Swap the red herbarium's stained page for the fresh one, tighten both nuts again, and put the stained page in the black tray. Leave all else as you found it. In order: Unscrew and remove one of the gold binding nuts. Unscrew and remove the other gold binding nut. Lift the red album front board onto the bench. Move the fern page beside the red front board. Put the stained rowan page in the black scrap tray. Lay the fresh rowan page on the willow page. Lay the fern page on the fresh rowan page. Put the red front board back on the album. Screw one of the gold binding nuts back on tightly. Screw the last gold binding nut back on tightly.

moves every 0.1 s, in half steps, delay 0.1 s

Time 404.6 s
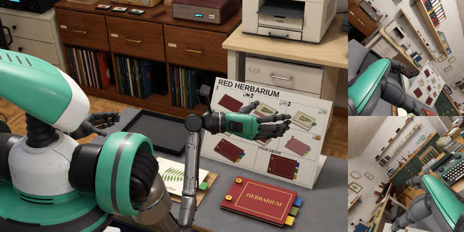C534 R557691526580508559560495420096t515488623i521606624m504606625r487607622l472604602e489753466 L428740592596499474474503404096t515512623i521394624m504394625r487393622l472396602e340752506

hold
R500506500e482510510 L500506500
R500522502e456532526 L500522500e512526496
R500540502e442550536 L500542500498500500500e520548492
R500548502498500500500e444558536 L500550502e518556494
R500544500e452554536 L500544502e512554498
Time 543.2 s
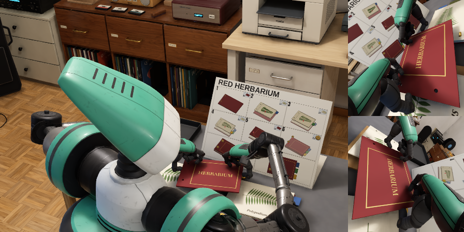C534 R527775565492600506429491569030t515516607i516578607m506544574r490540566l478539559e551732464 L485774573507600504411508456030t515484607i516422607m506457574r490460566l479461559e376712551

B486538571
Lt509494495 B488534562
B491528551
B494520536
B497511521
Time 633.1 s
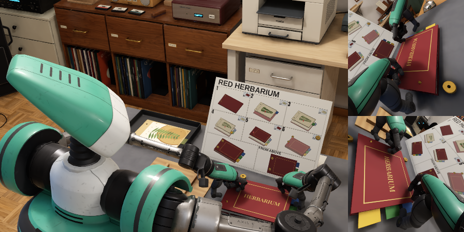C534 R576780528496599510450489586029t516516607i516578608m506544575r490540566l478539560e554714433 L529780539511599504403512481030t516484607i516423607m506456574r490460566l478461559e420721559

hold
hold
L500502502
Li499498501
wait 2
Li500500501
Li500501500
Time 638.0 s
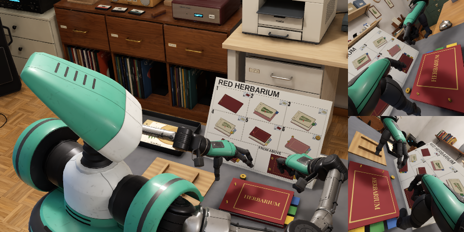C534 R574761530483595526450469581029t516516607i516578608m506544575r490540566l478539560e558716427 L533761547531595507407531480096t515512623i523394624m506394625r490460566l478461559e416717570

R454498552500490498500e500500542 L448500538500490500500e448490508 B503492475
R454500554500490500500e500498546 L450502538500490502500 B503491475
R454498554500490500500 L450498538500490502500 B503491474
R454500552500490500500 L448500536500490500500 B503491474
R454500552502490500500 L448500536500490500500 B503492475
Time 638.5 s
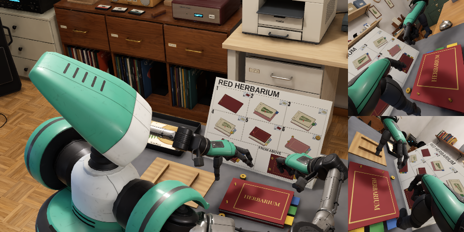C534 R574761530483595526450469581029t516516607i516578608m506544575r490540566l478539560e560717426 L534761548530595507407531480096t515512623i523394624m506394625r490460566l478461559e417716573

R454498552502490500500 L448498536500490500500 B503492475
R456500552500490498500 L450500538500490500500 B503492475
R456498550500492498500 L452500536500490500500 B503491476
R458498548500492500500 L454500534500492502500 B503492477
R460500546500492500500e494496542 L456500532500492502500 B502492477
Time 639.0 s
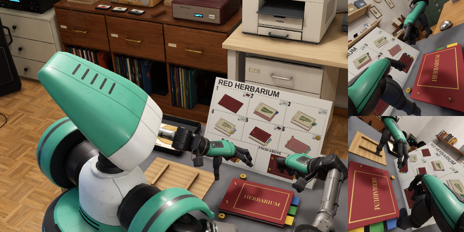C534 R574761530484595526450469581029t516516607i516578608m506544575r490540566l478539560e560719426 L533761548531595507407531480096t515512623i523394624m506394625r490460566l478461559e417714574

R462500544500492500500 L456500532500492500500 B502493478
R464496542502492500500 L458500530500492500500 B502493480
R466498538500492500500 L462498526500492500500 B503494481
R468498536500492500500 L466500526498492500500 B502494482
R472500534500494500500 L470500524498494500500 B502495484
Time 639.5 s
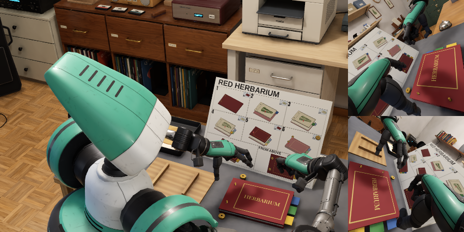C534 R574761530483595526450469581029t516516607i516578608m506544575r490540566l478539560e560718426 L533761547531595507407531481096t515512623i523394624m506394625r490460566l478461559e418711573

R474500530500496500500 L472500522500494502500e472480500 B502495486
R478498526500496498500 L474498516e478486498 B502496488
R482500522500496500500 L480500516500496500500e478490498 B501496489
R484498518502496500500 L482500512500496500500 B501497491
R488498512 L486498510 B501497493
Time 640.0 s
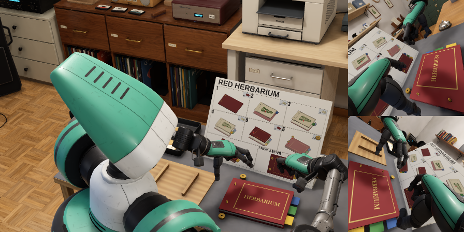C534 R574761530483595526450469581029t516516607i516578608m506544575r490540566l478539560e559719426 L534761548530595506407531481096t515512623i523394624m506394625r490460566l478461559e418708573

R492498508500498500500 L490498506500498500500 B501498495
R494500506 L494500504
hold
hold
hold
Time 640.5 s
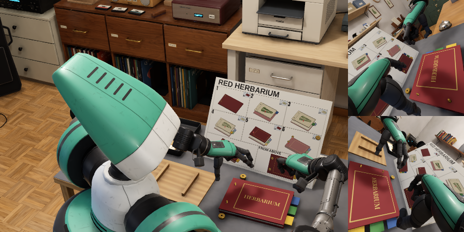C534 R574761530483595526450469581029t516516607i516578608m506544575r490540566l478539560e559719426 L534761547530595506407531481096t515512623i523394624m506394625r490460566l478461559e418707573

hold
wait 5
R498500500 L498500496500502500500t500497501i500503501m500501500
R490506498500504500500 L492506482500514506500t500488501i500509501m500507500
R478516496502508502500 L484514462502528512500t500483501i500514501m500512500
R466526492502512502500 L476522438504546520500t500485500i500513500m500513500
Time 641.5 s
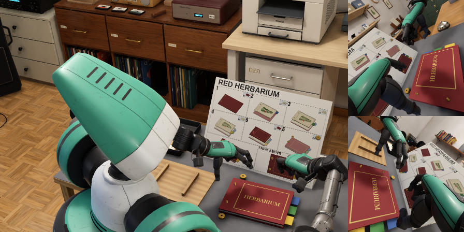C534 R573762530484595527451469582029t516516607i516578608m506544575r490540566l478539560e559720423 L532762545528596505405528487090t516505624i523401626m506398625r490460566l478461559e418707573

R458534490502514502500 L470528418504560526500t499487500i500511500m500512500
R452534490502516502500 L468530410504566528500t499487500i500512500m500512500
R452534492502516502500 L468530410504564528500t500487500i500512500m500512500
R460528492502514502500 L472526426502554524500t500489500i500512500m500512500
R470522494502510502500 L478520444502542520500t500492500i500510500m500512500
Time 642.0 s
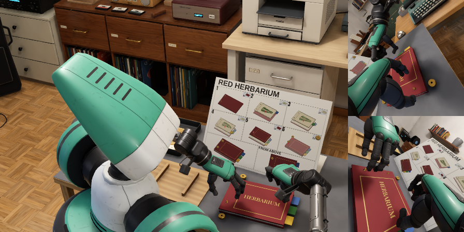C534 R562770528486594530463467587029t516516607i516578608m506544575r490540566l478539560e559725413 L524769524507600500407506537049t515483624i523421625m506418625r490460566l478461559e426707574

R484510496502506502500 L488510468500524512500t500499500i500505500m500505500
L494504488t500499500i500503500m500505500
R500500500 Lm500501500
Lt501493499i500504499m500504499r500500499l501500499
Lt500501500i500501500m501500500r500500501l501500500
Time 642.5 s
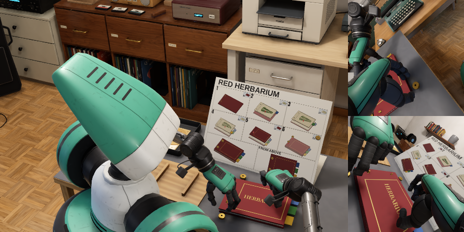C534 R559772528486594531467466588029t516516607i516578608m506544575r490540566l478539560e558726411 L521771519500600500414500551036t515479624i523429625m506428625r490460566l478461559e430707574

Lt500494499i500504499m500504499r500500499l500500499
L502500500t500501501i500499501m500500501r500500501l500500501
L502502500t500495500i500502500m500502500r500500499l500501500
Lt500502501i500498501m500499501r500500501l500500501
hold
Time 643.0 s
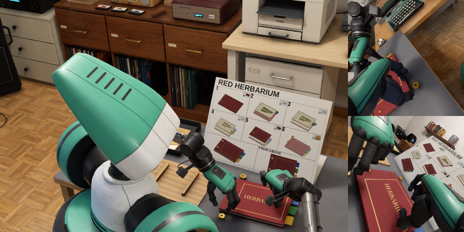C534 R559772528486594531467466588029t516516607i516578608m506544575r490540566l478539560e558726411 L521772519500600500414500550029t515474624i523431625m506430625r490460566l479461559e430707574

Li500498500
hold
R500504500 L498506496
R500514500 L498520492
R500524498e498504502 L498532490e510506500
R500526498 L498536494
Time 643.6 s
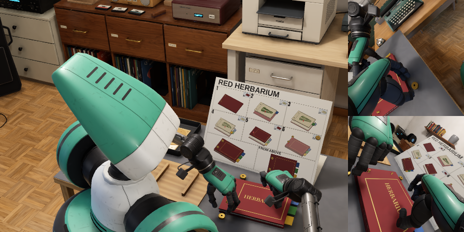C534 R559774528486594531467466588029t516516607i516578608m506544575r490540566l478539560e558727412 L521775518500600499414500550032t515477625i523429625m506429626r490460566l479461560e431708574

R500524500 L500530498
R500526500 L500526500
R500520500 L500516500
hold
Rt500499500
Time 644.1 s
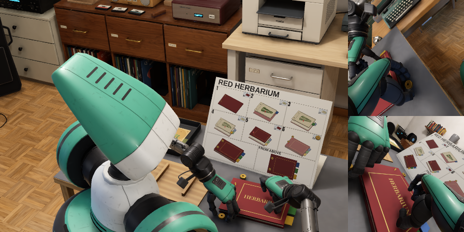C534 R559779528486594531467466588029t516517607i516578608m506544575r490540566l478539560e557728412 L521781517500600500414500550032t515477625i523429625m506429626r490460566l479461560e432710574

Rt500499500 Lt501501500
hold
hold
Lt501501500
Rt500499500 Lt501494500i500506500m500506500
Lt501489500i500511500m500511500
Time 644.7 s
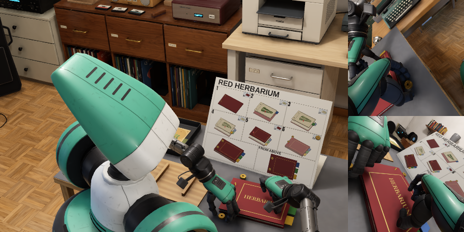C534 R559779528487594531466467588029t516516607i516578608m506544575r490540566l478539560e557728413 L521781517500600500414500550031t514477624i523430625m506430625r490460566l479461560e432710574

Lt501494499i500503499m500503499r500500499l500500499
Lt501485496i499506498m500506497r500500497l500500497
Lt502481494i499508497m499508496l501500497
Rt500498500 Li499508498r500500497
Lm500507498r500500497l501499498
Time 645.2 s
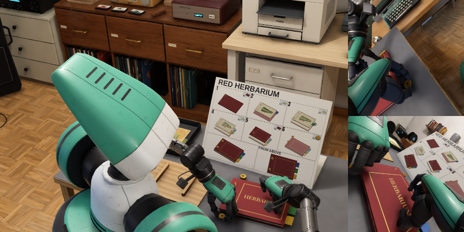C534 R559779528487594531466467588029t516516607i516578608m506544575r490540566l478539560e557728413 L521781517500600500414500550014t515467623i523438624m506438624r490460563l479461557e432710574

Ll501500498
Li499507498r500500497l500500498
Lt501486496r500500497l500500498
hold
Lr500499497l500499498
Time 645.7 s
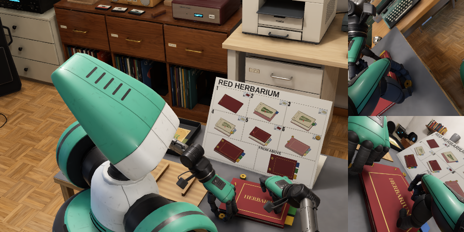C534 R559779528487594531466466588030t516516607i516578608m506544575r490540566l478539560e557728413 L521781517500600500414500550014t515467624i523438625m507438624r491460559l479460554e432710574

hold
L500492500
L500476500r499499499l500499498
L504458504
L506446510500498500500
L512448524500492500500r500499499
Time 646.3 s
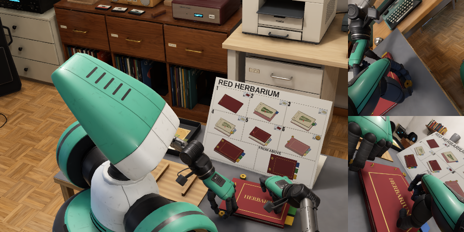C534 R559779528487594531466466588030t516516607i516578608m506544575r490540566l478539560e557728413 L521775518500600500414500550014t515467624i523438625m507438624r490458557l478458551e431707574

L518464544500484500500
L524478558500482500500
L522488552500484500500
L516494536500488500500
hold
